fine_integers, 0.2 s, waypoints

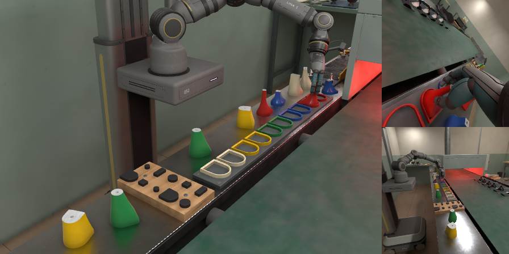R 528 186 827, -3 -3 -100, 36 -93 2, 25, tips 13 20 105, 20 57 106, 5 57 105. Base. Camera 959 -1006 1277, -56 70 -44, 78 62 0
52843,18576,82670,30670,5645,-476,2480,1261,1968,10473,2034,5710,10564,471,5706,10486,0,0,0

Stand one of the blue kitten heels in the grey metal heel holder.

52668,18466,87104,30667,5652,-472,2854,1263,1864,10472,2034,6040,10563,570,5995,10586,-1,-5,1
